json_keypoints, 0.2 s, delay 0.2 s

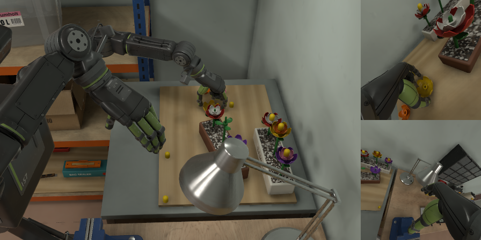R 401 -50 396, 0 0 -100, 97 -25 0, 96, tips 15 -12 123, 21 106 124, 4 106 125, -13 107 122, -28 104 102. L 546 452 35, 0 0 -100, -100 3 0, 42, tips 15 -7 124, 15 -86 125, 6 -43 74, -10 -40 66, -22 -39 59. Base. Camera 567 -610 998, -9 71 -70, 99 13 0
{"right": {"points": [400.6, -50.4, 515.9, 345.0, -35.3, 395.7, 457.3, -64.5, 396.1], "thumb": [15.0, -12.0, 123.1], "index": [21.1, 105.6, 124.2], "middle": [3.9, 106.3, 125.3], "ring": [-12.5, 106.7, 121.6], "little": [-28.2, 104.4, 102.2]}, "left": {"points": [546.2, 452.0, 154.6, 514.4, 453.1, 34.8, 576.8, 451.0, 34.5], "thumb": [14.8, -7.4, 124.2], "index": [14.9, -86.5, 125.2], "middle": [6.3, -43.3, 74.0], "ring": [-9.9, -40.1, 65.9], "little": [-21.5, -38.7, 59.3]}, "base": [0.0, 0.0, 0.000]}

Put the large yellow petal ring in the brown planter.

{"right": {"points": [400.7, -50.4, 515.8, 345.1, -35.2, 395.6, 457.4, -64.4, 395.9]}, "left": {"points": [546.3, 451.9, 154.6, 525.2, 452.6, 34.7, 566.2, 451.2, 34.5], "thumb": [14.8, -22.3, 124.2], "index": [14.9, -70.5, 125.3], "middle": [6.3, -43.4, 74.2], "ring": [-10.0, -40.0, 65.9], "little": [-21.1, -38.8, 59.1]}, "base": [0.0, 0.1, 0.000]}
